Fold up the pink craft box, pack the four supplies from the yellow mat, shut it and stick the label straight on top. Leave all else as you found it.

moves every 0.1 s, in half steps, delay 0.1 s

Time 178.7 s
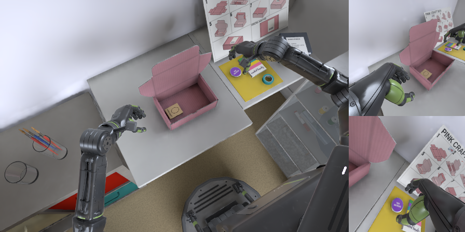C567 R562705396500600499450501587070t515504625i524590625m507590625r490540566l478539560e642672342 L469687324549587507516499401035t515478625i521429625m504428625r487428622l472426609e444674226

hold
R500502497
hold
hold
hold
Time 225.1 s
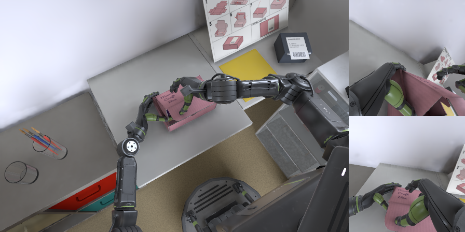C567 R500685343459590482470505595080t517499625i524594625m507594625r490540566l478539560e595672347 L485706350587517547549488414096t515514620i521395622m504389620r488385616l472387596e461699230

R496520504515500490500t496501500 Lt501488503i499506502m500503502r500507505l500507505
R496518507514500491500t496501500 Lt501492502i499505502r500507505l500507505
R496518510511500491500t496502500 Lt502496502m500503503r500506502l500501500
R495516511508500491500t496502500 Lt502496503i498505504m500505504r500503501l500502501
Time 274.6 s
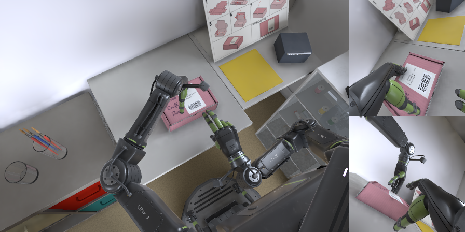C567 R529701326460553575475415547096t515488623i524605625m506606626r490540566l479539559e618707321 L506699353511597479488481403096t516512623i522394624m503396625r487393622l472396602e461663274

hold
Lm501495501
Lm501494500
Lm501493500
hold
Lm500492500
hold
Lm500491499
hold
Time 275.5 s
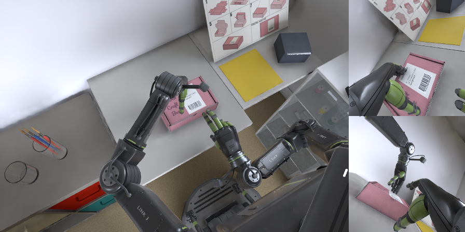C567 R529701326461553575475415547096t515488623i524605625m506606626r490540566l479539559e617707321 L506699353511597480488482402096t516512623i522394624m504396626r487393622l472396602e461663274

Lm501491499
Lm501490499
hold
Lm500489498
hold
Lm500489498
Lm500490498
hold
Lm500491499
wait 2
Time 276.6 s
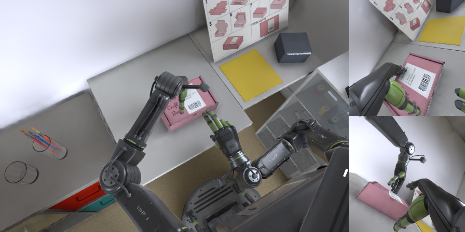C567 R529701326461553575475415547096t515488623i524605625m506606626r490540566l479539559e617707321 L506699353511597480488481402096t516512623i522394624m504390624r487393622l472396602e461663274

Lm500495500
Lm500496500
Lm500498500
Lm500499500
hold
Lm500500501
Lm500501501
hold
Lm501502501
Lm501503501
hold
Lm500504502
L503496494m500504502
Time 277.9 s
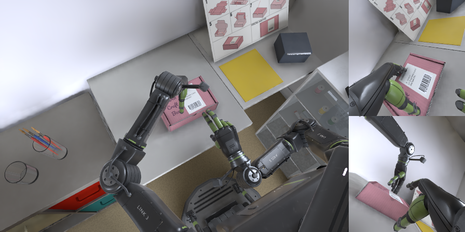C567 R529701326461553575475415547096t515488623i524605625m506606626r490540566l479539559e617707321 L506699354511597481488482402096t516512623i522394624m504391624r487393622l472396602e461663274

L501482493m500505502
L494468492m500505501
L487458488m500501500
L473454476m500499499e477476483
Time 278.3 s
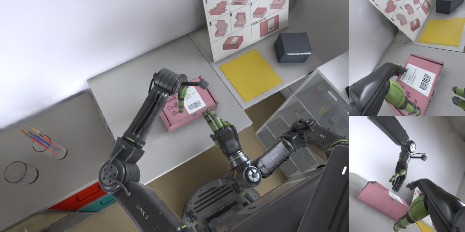C567 R529701326461553575475415547096t515488623i524605625m506606626r490540566l479539559e617707321 L505695353511597478488480403096t516512623i522394624m504395626r487393622l472396602e461661274

L461450468e470470477
L454448464
L457450464
L473470476
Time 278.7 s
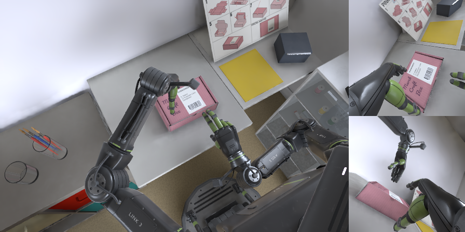C567 R529701326460553575475415547096t515488623i524605625m506606626r490540566l479539559e617707321 L495683345511597478488480403096t516512623i522394624m504394625r487393622l472396602e453655267

L491488492
hold
hold
L501498499
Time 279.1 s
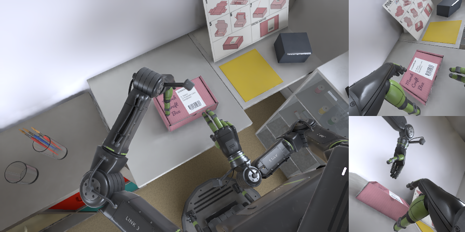C567 R529701326461553575475415547096t515488623i524605625m506606626r490540566l479539559e617707321 L494682344511597478487479403096t516512623i522394624m504394625r487393622l472396602e453654266

hold
hold
hold
hold
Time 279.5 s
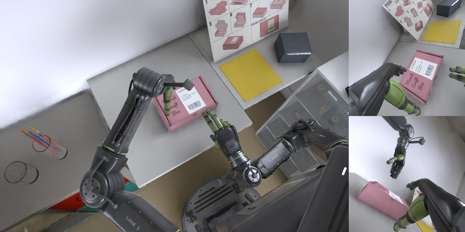C567 R529701326461553575475415547096t515488623i524605625m506606626r490540566l479539559e617707321 L494682344511597478487479403096t516512623i521394624m504394625r487393622l472396602e453654266

hold
hold
hold
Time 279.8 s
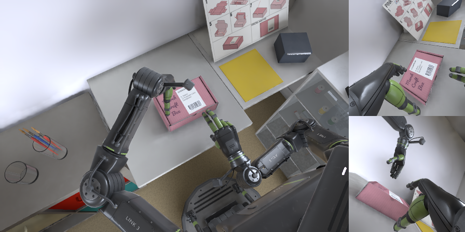C567 R529701326461553575475415547096t515488623i524605625m506606626r490540566l479539559e617707321 L494682344511597478487479403096t516512623i521394624m504394625r487393622l472396602e453654266

hold
hold
hold
hold
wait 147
done
